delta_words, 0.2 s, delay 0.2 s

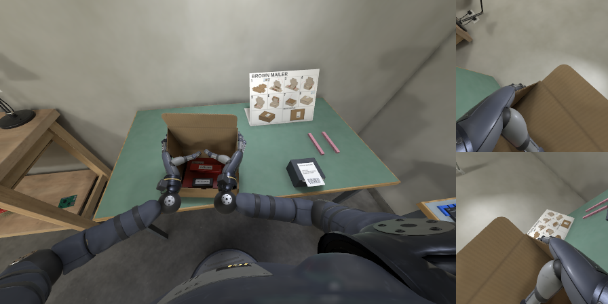R -21 429 391, -52 -5 85, 85 -12 51, 96, tips 15 -23 117, 21 118 117, 4 118 119, -13 117 115, -29 117 92. L -166 439 395, 57 -13 81, 82 18 -55, 96, tips 15 23 117, 21 -119 116, 4 -118 118, -12 -117 115, -28 -114 95. Base. Head -13 51. Camera 1478, 0 78 62, 100 0 0

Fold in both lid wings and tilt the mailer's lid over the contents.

R left 11 down 19 near 29 tipaway 13 ccw 2 tipright 1t500501500i501483506m501486503r501494502l501498502 L right 11 down 17 near 27 tipaway 11 cw 2t500500500i502519507m501514504r500502501l500499500 B500500500
